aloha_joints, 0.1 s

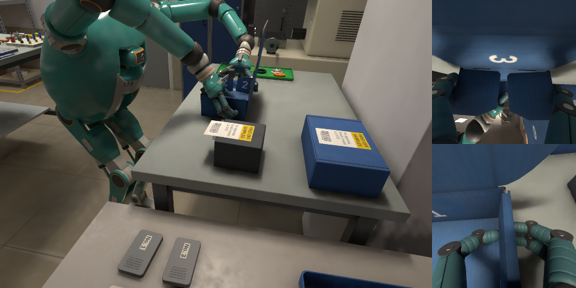R joints 138 58 -123 112 -126 46 8, 618 -129 867, 64 7 -76, 11 -99 0, 14, tips 0 -15 128, 12 16 130, -12 17 130. L joints 110 72 -97 97 -19 35 6, 550 72 882, 7 -84 -53, 100 8 0, 126, tips 0 84 139, 12 -81 142, -12 -85 139. Torso joints 381. Base. Camera 822 -882 1246, -28 79 -54, 93 35 3
[1.919, 1.265, -1.688, 1.698, -0.323, 0.610, 0.110, 1.00, 0.000, 0.084, 0.139, 0.012, -0.081, 0.142, -0.012, -0.085, 0.139, 2.414, 1.019, -2.140, 1.957, -2.207, 0.807, 0.134, 0.11, 0.000, -0.015, 0.128, 0.012, 0.016, 0.130, -0.012, 0.017, 0.130, 0.381, 0.000, 0.000, 0.000]

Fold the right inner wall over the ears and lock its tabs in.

[1.923, 1.263, -1.689, 1.696, -0.325, 0.609, 0.112, 1.00, 0.000, 0.081, 0.141, 0.012, -0.077, 0.144, -0.012, -0.083, 0.140, 2.390, 1.026, -2.136, 1.972, -2.286, 0.821, 0.185, 0.00, 0.000, -0.008, 0.125, 0.012, 0.009, 0.127, -0.012, 0.009, 0.127, 0.380, 0.000, 0.000, 0.000]
